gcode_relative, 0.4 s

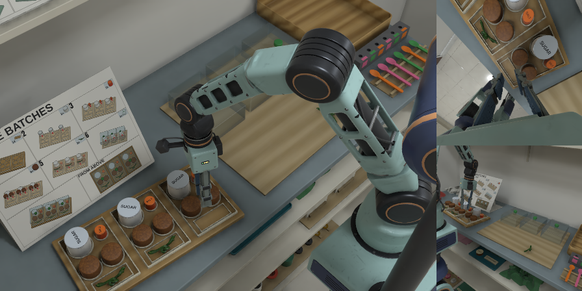R 402 202 124, -14 7 -99, 90 -41 -15, 31. Base. Camera -168 673 1251, 46 -42 -79, -67 -74 0

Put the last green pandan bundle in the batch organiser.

G91 G1 X2.4 Y-94.9 Z5.4 A-0.8 B-1.3 C-13.4 S31.2
